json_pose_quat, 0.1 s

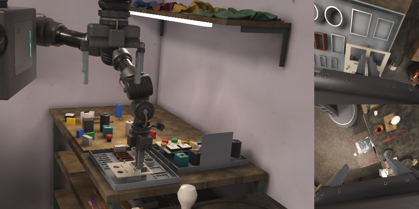R 460 -477 448, 0 0 -100, 97 26 0, 110. L 543 -48 56, 0 0 -100, 37 -93 0, 9. Camera 514 -1391 628, 6 97 -25, 100 -4 7
{"right": {"position": [0.460, -0.477, 0.448], "rotation": [0.002, 0.608, 0.794, 0.001], "gripper": 0.110}, "left": {"position": [0.543, -0.048, 0.056], "rotation": [0.000, -0.982, -0.187, 0.000], "gripper": 0.009}}

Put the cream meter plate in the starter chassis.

{"right": {"position": [0.461, -0.477, 0.448]}, "left": {"position": [0.543, -0.049, 0.056], "gripper": 0.024}}
